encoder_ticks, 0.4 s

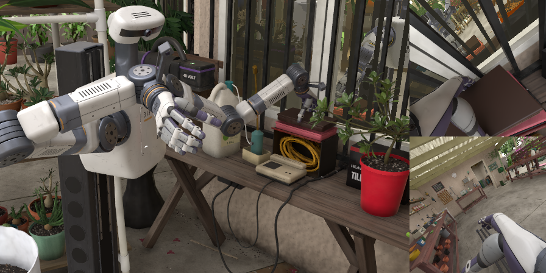R joints 11 105 26 138 -128 94 -27, 454 -406 547, 94 2 -35, 4 -100 7, 96, tips 15 -12 123, 21 106 124, 4 106 125, -13 107 122, -28 104 102. L joints 37 48 20 73 3 -95 29, 484 733 223, -4 0 -100, -33 -94 1, 96, tips 14 23 117, 21 -116 118, 5 -116 120, -12 -116 116, -28 -106 101. Torso joints 538. Base. Camera 783 -1313 897, -32 88 -35, 94 35 2
2176,3247,2345,3621,595,3122,1744,96,15,-12,123,21,106,124,4,106,125,-13,107,122,-28,104,102,2464,2595,2281,2874,2077,967,2376,96,14,23,117,21,-116,118,5,-116,120,-12,-116,116,-28,-106,101,538,0,0,2048

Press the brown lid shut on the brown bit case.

2177,3245,2344,3621,594,3123,1743,96,15,-12,123,21,106,124,4,106,125,-13,107,122,-28,104,102,2451,2591,2287,2876,2077,975,2379,96,13,16,119,21,-112,120,5,-114,121,-12,-114,117,-28,-108,100,539,0,0,2048
